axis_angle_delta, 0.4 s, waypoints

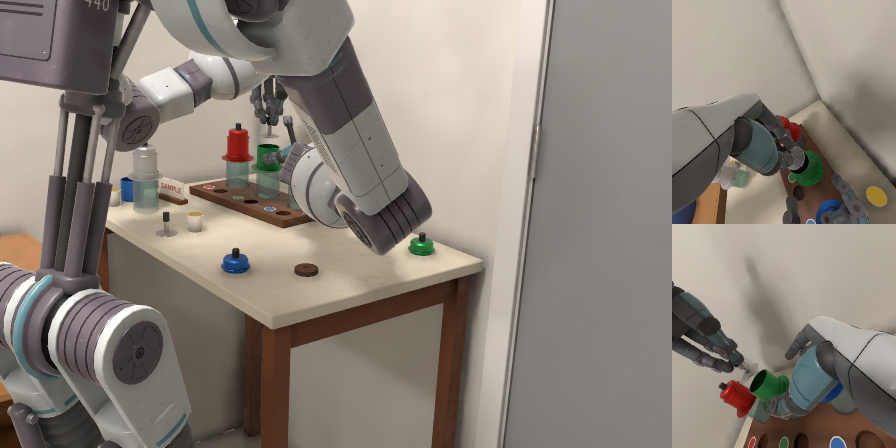R 809 266 128, 33 91 -25, 94 -35 -1, 51, tips 21 9 153, 21 106 155, 9 54 93. L 829 328 212, 0 0 -100, -35 -94 -1, 4, tips 21 -44 153, 34 -68 155, 9 -68 154. Base. Camera -803 -813 581, 82 48 -30, 51 -86 4

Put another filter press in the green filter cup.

right position: 0.9 3.3 -0.7; gripper: 4.0; thumb: 0.0 0.8 0.0; index: 0.0 -0.7 0.0; middle: 0.0 0.0 0.0
left position: -0.3 0.0 -2.1; rotation: 0.66 -0.75 0.00 1.0; gripper: 0.0; thumb: 0.1 -0.5 -0.1; index: -0.1 0.4 -0.1; middle: 0.0 0.2 -0.1
base: 0.0 0.0 0.0
